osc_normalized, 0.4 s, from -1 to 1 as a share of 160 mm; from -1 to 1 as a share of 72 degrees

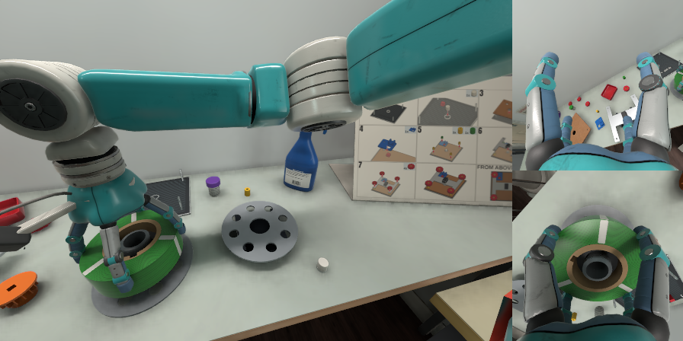R 413 22 1001, 0 0 -100, 99 -16 0, 124, tips 0 -69 123, 68 0 124, 0 68 124, -68 0 124. L 400 325 1361, 89 -28 -35, -24 -96 16, 126, tips 0 73 123, 73 0 123, 0 -73 123, -73 0 123. Base. Head -32 30. Camera 153 -48 1240, 73 -46 -50, -53 -85 0

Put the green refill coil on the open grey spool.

[-0.001, -0.003, -0.128, 0.000, 0.000, 0.000, -0.72, 0.000, 0.000, 0.000, 0.000, 0.000, 0.000, 0.000, 0.000, 0.000, 0.000, 0.000, 0.000, 0.000, 0.000, 0.000, 0.000, 0.000, 0.000, -1.00, 0.000, 0.000, 0.000, 0.000, 0.000, 0.000, 0.000, 0.000, 0.000, 0.000, 0.000, 0.000, 0.000, 0.000, 0.000, 0.000, 0.000]
